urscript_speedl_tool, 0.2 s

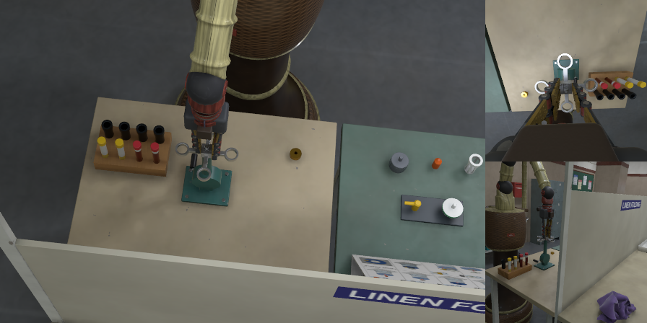R -18 1675 835, 0 100 0, -100 0 10, 25. Camera 1908, 4 90 43, 100 -4 0

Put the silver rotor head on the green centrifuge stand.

speedl(in_tool([0.000, 0.000, 0.000, 0.04, -0.01, 0.00]), a=5)
rq_move(182)
